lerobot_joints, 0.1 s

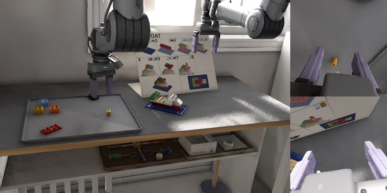R joints 9 0 0 92 0 -101 0, 485 -246 210, 0 0 -100, 0 -100 0, 94. L joints -13 0 2 94 -7 -81 27, 346 255 80, 0 0 -100, 38 -93 0, 54. Torso joints 679. Base. Camera -666 417 486, 88 -30 -38, -30 -95 6
{"right_j1.pos": 9.1, "right_j2.pos": 0.0, "right_j3.pos": -0.1, "right_j4.pos": 91.5, "right_j5.pos": 0.3, "right_j6.pos": -100.6, "right_j7.pos": -0.2, "right_grip.pos": 100, "left_j1.pos": -12.9, "left_j2.pos": 0.4, "left_j3.pos": 2.3, "left_j4.pos": 94.1, "left_j5.pos": -6.6, "left_j6.pos": -81.2, "left_j7.pos": 26.6, "left_grip.pos": 58, "t1.pos": 679.1, "forward.pos": 0.0, "left.pos": 0.0, "turn_left.pos": 0.0}

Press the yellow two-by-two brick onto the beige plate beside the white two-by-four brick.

{"right_j1.pos": 9.1, "right_j2.pos": 0.1, "right_j3.pos": -0.1, "right_j4.pos": 91.5, "right_j5.pos": 0.3, "right_j6.pos": -100.6, "right_j7.pos": -0.2, "right_grip.pos": 100, "left_j1.pos": -11.1, "left_j2.pos": -0.3, "left_j3.pos": 11.7, "left_j4.pos": 92.0, "left_j5.pos": -13.4, "left_j6.pos": -80.9, "left_j7.pos": 18.4, "left_grip.pos": 58, "t1.pos": 679.1, "forward.pos": -0.1, "left.pos": 0.2, "turn_left.pos": 0.0}
